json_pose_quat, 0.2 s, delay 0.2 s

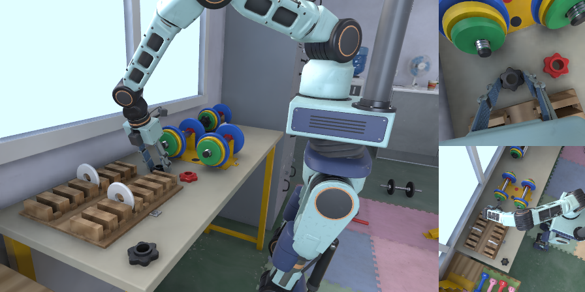R 507 105 18, -4 -42 -91, -100 10 0, 61. Base. Camera 25 828 377, 33 -89 -31, -93 -36 5
{"arm": {"position": [0.507, 0.105, 0.018], "rotation": [0.159, 0.656, -0.724, 0.144], "gripper": 0.061}, "base": [0.000, 0.000, 0.000]}

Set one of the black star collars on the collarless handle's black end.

{"arm": {"gripper": 0.036}}
